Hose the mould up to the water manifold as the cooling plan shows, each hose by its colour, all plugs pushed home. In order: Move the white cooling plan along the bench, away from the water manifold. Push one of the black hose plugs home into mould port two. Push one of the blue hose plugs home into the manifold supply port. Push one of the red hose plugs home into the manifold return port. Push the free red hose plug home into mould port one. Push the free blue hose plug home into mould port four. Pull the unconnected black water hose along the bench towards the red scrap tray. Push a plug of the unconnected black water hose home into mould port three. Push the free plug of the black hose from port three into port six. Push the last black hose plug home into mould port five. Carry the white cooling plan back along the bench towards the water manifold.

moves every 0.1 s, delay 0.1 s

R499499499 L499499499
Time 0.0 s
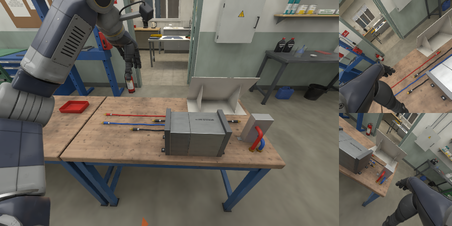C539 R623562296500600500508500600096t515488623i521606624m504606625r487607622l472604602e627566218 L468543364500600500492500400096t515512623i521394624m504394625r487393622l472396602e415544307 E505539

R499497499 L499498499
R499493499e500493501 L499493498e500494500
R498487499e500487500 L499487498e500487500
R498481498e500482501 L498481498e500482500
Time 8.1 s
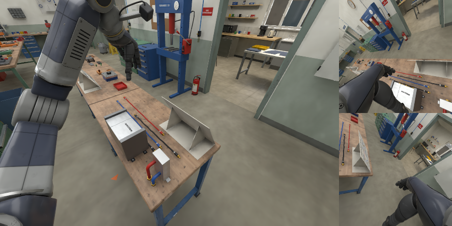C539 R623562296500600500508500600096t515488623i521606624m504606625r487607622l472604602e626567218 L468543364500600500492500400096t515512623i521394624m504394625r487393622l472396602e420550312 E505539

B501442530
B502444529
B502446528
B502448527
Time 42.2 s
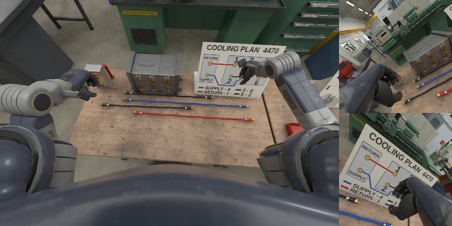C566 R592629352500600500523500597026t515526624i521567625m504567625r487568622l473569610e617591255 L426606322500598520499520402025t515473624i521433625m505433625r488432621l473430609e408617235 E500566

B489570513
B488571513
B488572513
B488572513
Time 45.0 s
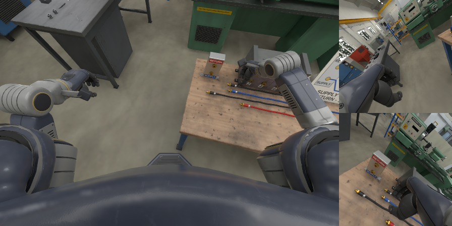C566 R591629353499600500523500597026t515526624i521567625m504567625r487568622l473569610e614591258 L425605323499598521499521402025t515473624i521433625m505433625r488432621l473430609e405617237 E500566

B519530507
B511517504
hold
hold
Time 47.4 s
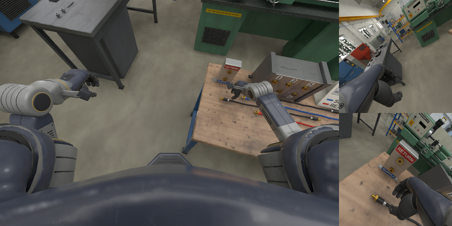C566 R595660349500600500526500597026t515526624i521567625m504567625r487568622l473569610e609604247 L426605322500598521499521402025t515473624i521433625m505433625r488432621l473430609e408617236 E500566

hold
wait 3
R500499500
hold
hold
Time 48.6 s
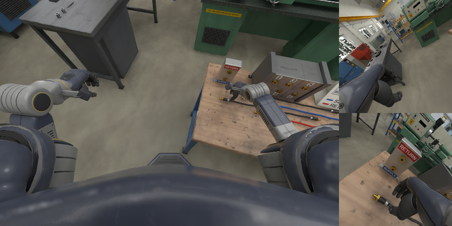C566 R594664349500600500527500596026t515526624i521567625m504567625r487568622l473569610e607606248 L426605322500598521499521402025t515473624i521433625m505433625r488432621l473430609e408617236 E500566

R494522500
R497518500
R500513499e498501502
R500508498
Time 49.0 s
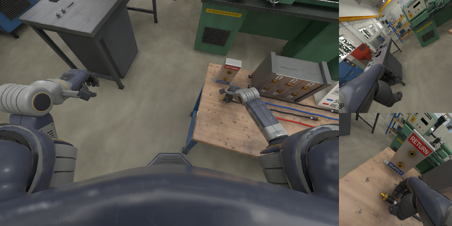C566 R591673350500600500528500596026t515526624i521567625m504567625r487568622l473569610e603610249 L426605322500598521499521402025t515473624i521433625m505433625r488432621l473430609e409617236 E500566

R500504499
R500502499
hold
Rt501500500
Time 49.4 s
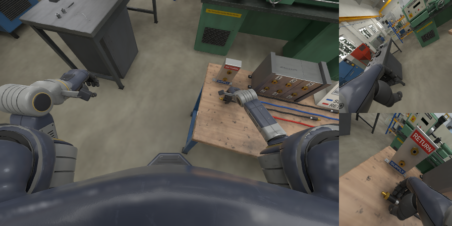C566 R592675350500600500527500596026t514526624i521567625m504567625r487568622l473569610e603610250 L426606322500598521499521402025t515473624i521433625m505433625r488432621l473430609e409617236 E500566

Rm501501500
R500501499
R500500499t501504500i500497500m500496500r500495500l500496500
Rl500495500
Rt500504500i500496500m500495500r500494500l500494500
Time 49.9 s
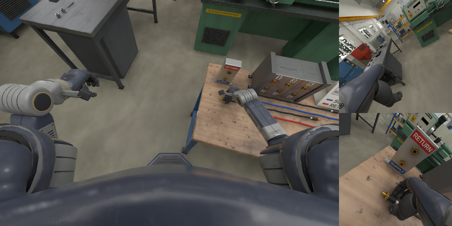C566 R592675350500600500527500596026t515526624i521567625m504567625r487567622l473569610e603610250 L426606322500598521499521402025t515473624i521433625m505433625r488432621l473430609e409617236 E500566

Rt500504500i500496500m500495500r500494500l500494500
Rt500505500m500495500r500494500l500494500
Rt500505500i500496500m500495500r500494500l500494500
Rt500505500i500496500m500495500r500494500l500494500
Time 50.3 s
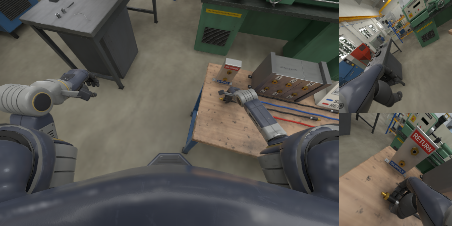C566 R592675350500600500527500596016t515529625i521562625m504560625r487559622l472560610e603610249 L426606322500598521499521402025t515473624i521433625m505433625r488432621l473430609e409617236 E500566

Rt500501500m500500499r500494500l500494500
Rt501511497i500496499m500497498r501497499l500498499
Rt502520494i500492497m500494498
Rt503528490i500488495m500493497l500501500
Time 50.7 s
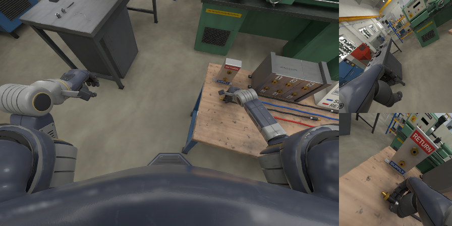C566 R592675350500600500527500596015t515529625i521560626m504558625r487554622l472554610e603610249 L426606322500598521499521402025t515473624i521433625m505433625r488432621l473430609e409617236 E500566

hold
Ri499488496m501493497
Rt502525491
R501499499
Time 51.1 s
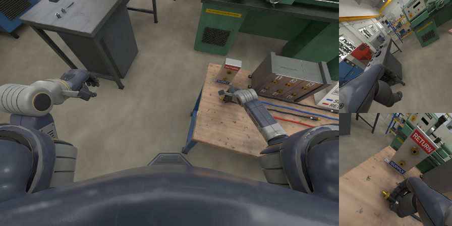C566 R592675350500600500527500596011t516532625i521560625m504557625r488555622l472555609e603610249 L426606322500598521499521402025t515473624i521433625m505433625r488432621l473430609e409617236 E500566

R503494498
R507488497
R518488495
R530491491500499501500
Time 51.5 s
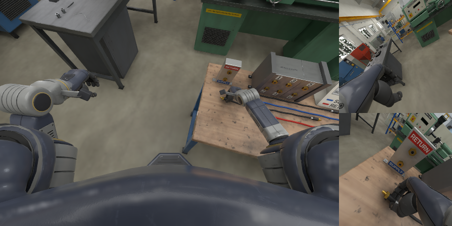C566 R593673349500600500528500596011t516532625i521561626m504557625r488555622l472555609e604609248 L426606322500598521499521402025t515473624i521433625m505433625r488432621l473430609e409617235 E500566

R542495487500500501500
R548497486500501500500e517481488
R550498485500501500500e517479490
R550499485500502500500e515480491
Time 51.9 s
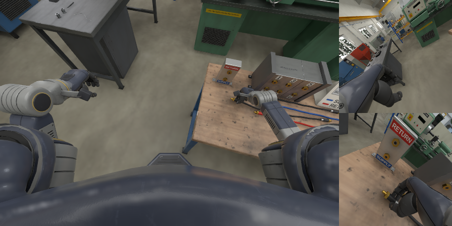C566 R609670345500600500528500596011t516532625i521561626m504557625r488555622l472555609e610603243 L426605322500598521499521402025t515473624i521433625m505433625r488432621l473430609e409617236 E500566

R550499484
R549498484500502500500
R550498484500503500500
R548497485500506500500
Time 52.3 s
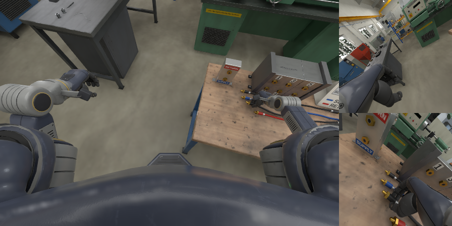C566 R631670339500600500530500595011t516532625i521561626m504557625r488555622l472555609e616595240 L426605322500598521499521402025t515473624i521433625m505433625r488432621l473430609e409617236 E500566

R537495488500514499500e503495499
R524493491500522500500e500500498
R514492494500526500500e496507499
R509492496500528499500e493511502
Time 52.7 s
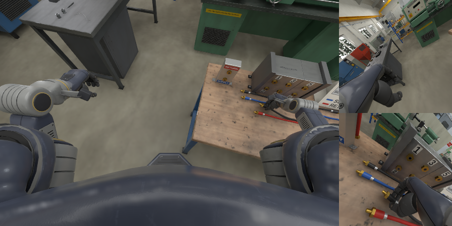C566 R647669334500600499544501590011t516532625i521561626m504557625r488555622l472555609e617592239 L426605322500598521499521402025t515473624i521433625m505433625r488432621l473430609e408617236 E500566

R506491497500528499500
R504491498500528499500
R499493501499528499500
R494494505499527499500e496507523
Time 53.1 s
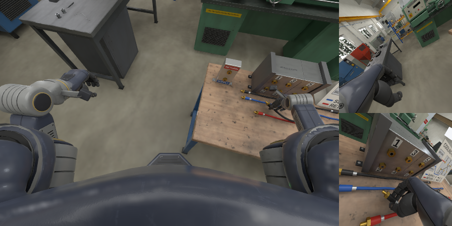C566 R651666332500600500577500564011t516532625i521561626m504557625r488555622l472555609e614598240 L426606322500598521499521402025t515473624i521433625m505433625r488432621l473430609e409617236 E500566

R490494507498527500500e497503528
R489494507498527500500e497502531
R489495506498527500500e496501533
R490494506499526499500e495499533
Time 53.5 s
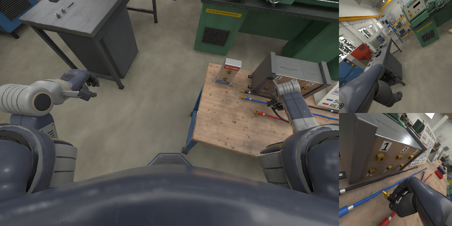C566 R649663335500600498596501528011t516532625i521561626m504557625r488555622l472555609e612600251 L426606322500598521499521402025t515473624i521433625m505433625r488432621l473430609e408617236 E500566

R491494505499522499500
R492496504499518500500
R495497502499513500500
R496498501499508500500
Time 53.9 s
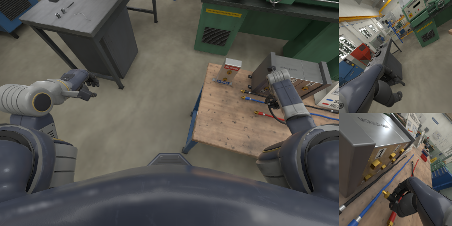C566 R645661337500600497599500490011t516532625i521561626m504557625r488555622l472555609e610600263 L426606322500598521499521402025t515473624i521433625m505433625r488432621l473430609e409617235 E500566

R498498500500504500500
hold
hold
hold
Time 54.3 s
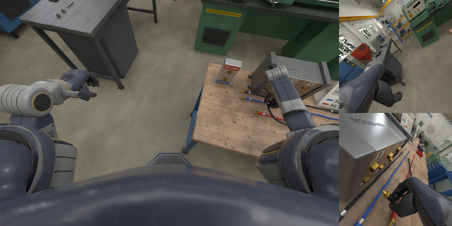C566 R644661338499600497598500482011t516532625i521561626m504557625r488555622l472555609e609599266 L426606322500598521499521402025t515473624i521433625m505433625r488432621l473430609e409617235 E500566

R500501503
R502502508
R503502512500499500500
R503502514
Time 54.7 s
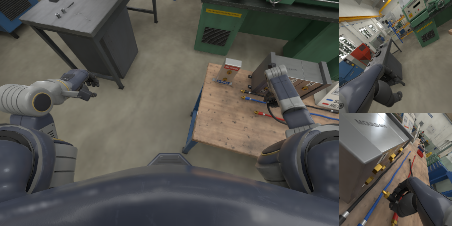C566 R645662340499600497598500482011t516532625i521561626m504557625r488555622l472555609e609599268 L426606322500598521499521402025t515473624i521433625m505433625r488432621l473430609e409617235 E500566

R504501515
R504500513501500500500
R503500510
R502499507
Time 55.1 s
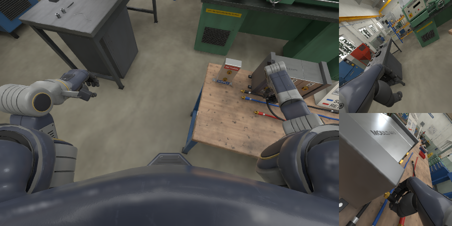C566 R647663347499600497599501483011t516532625i521561626m504557625r488555622l472555609e607597275 L426606322500598521499521402025t515473624i521433625m505433625r488432621l473430609e409617235 E500566

R501499507
R501499506
R501499505
R501499505
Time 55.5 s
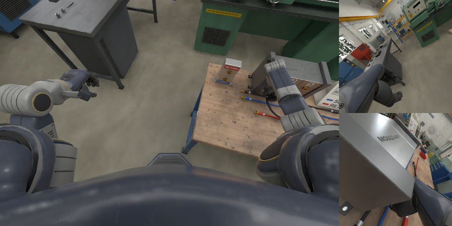C566 R647663350499600497599501483011t516532625i521561626m504557625r488555622l472555609e606595279 L426606322500598521499521402025t515473624i521433625m505433625r488432621l473430609e409617235 E500566

R501499505
R501498505
hold
hold
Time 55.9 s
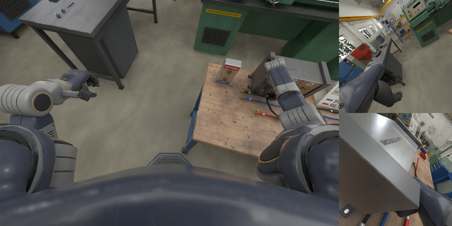C566 R648663352499600497599500483011t515533624i521560626m504558626r487555622l472555609e605594283 L426605322500598521499521402025t515473624i521433625m505433625r488432621l473430609e409617236 E500566

hold
R499499506500500500500t504533486i499482493m500489495r500496499l500499500
R499499509499501500500t504534484
R498498511t505535484i500481492
R498497512
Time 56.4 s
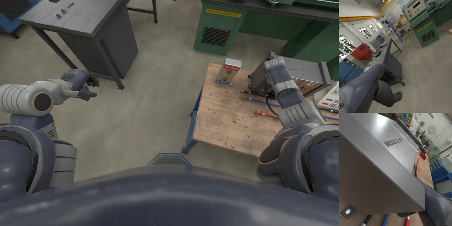C566 R648663353499600495598500482011t514533624i519560626m503558626r487555623l472554609e603593286 L426605322500598521499521402025t515473624i521433625m505433625r488432621l473430609e409617236 E500566

R499497514
R499497516
R499497516i499480492m502487494l500499500
R499497516t507535484r501493497
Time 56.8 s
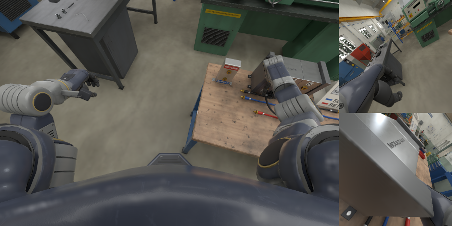C566 R649663355499600494598500481011t512533624i521560626m503558626r487555623l472554609e601591291 L426605323500598521499521402025t515473624i521433625m505433625r488432621l473430609e409617237 E500566

R499497516
R499497515
R500497511
R500497506
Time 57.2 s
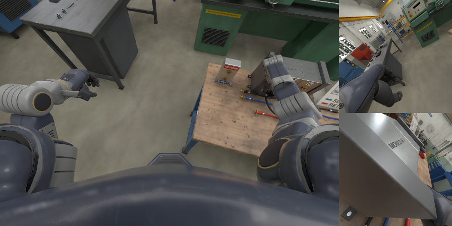C566 R649663355498600493598500480011t511533624i521560626m503558626r486555623l472553609e601591293 L426605323500598521499521402025t515473624i521433625m505433625r488432621l473430609e409618237 E500566

R500497502
R499497500e508501490
R499497500
hold
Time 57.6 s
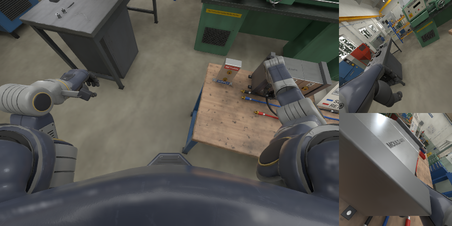C566 R649663353499600495598500481011t513533624i521560626m503558626r487554622l472553609e603592287 L426606322500598521499521402025t515473624i521433625m505433625r488432621l473430609e409617236 E500566

hold
R500498503
R500498504
R501498505
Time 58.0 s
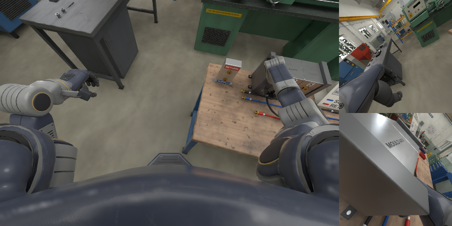C566 R649663353499600495598500482011t513533624i521560626m503557626r487554622l472553609e604592286 L426605322500598521499521402025t515473624i521433625m505433625r488432621l473430609e408617236 E500566

R501498505
R500498503
R500498501
Rt505527490i499486495m501492496r501499499l500504500
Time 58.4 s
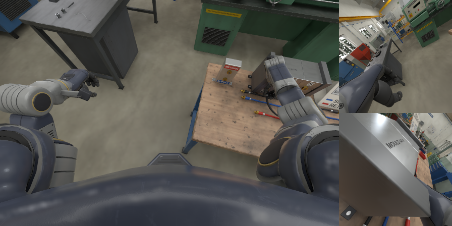C566 R649663354499600495598500482011t513533624i521560626m503557626r487554622l472553609e603592287 L426605322500598521499521402025t515473624i521433625m505433625r488432621l473430609e409617236 E500566

Rt503509497i500498498m501502498r501507499l500510500
Rt502496500i500505500m500508499r501509499l500512500
R500498501t502494500i500506500m500508499r500511500
Rt502494500i500505500m500506500l500507500
